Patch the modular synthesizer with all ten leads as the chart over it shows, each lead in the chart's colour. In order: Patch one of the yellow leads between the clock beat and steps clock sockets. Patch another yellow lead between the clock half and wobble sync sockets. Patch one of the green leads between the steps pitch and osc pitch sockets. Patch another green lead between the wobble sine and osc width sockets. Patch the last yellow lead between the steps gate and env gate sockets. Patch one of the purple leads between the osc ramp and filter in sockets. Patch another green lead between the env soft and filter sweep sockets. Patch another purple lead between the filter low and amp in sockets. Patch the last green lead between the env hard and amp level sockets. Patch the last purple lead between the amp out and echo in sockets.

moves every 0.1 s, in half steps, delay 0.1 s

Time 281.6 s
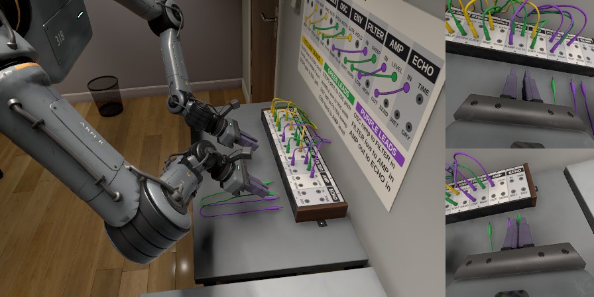C538 R522661401573568505507500400006e470587320 L520664458580560506509499400016e451577517

R496502446499500517500 L500500455500488496500
R498502471 L501500435501482494500
R500502488499500503500 L500502422503478493500
L500508417502476492500
L501516419502476492500
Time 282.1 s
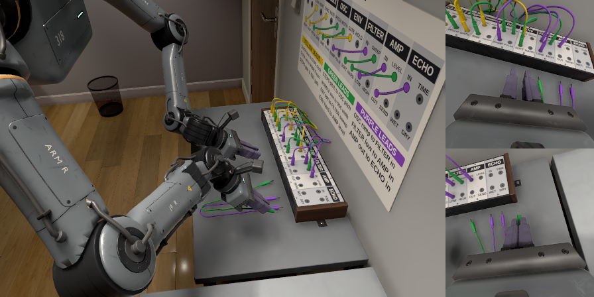C538 R521661389564577505507500400006e461587306 L520664444581556517521500402016e456586500

R500500500 L499524427503478493500
L498526449502484496500
L499526472501492497500
L499520491
L499514498
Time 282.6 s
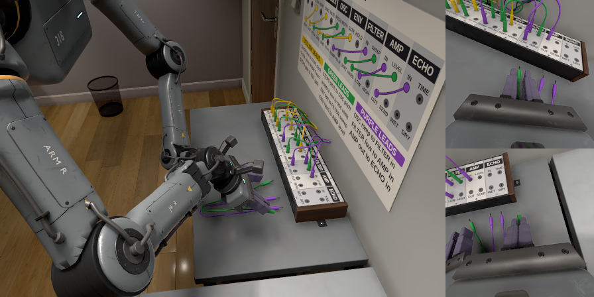C538 R521661389564577504508500400006e461587306 L520670428580551532537499407016e455594472

L500506500500500500500
hold
hold
hold
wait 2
L503502501500498500500
